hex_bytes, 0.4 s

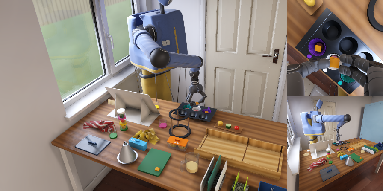R 318 1030 1692, 6 100 -6, -99 5 -14, 21, tips 0 -24 158, 15 20 160, -15 19 160. Base. Camera 1132, -5 47 88, 99 10 0

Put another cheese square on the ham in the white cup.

69E7CAA5778F7467DEE40800800800800800800800800800800800800
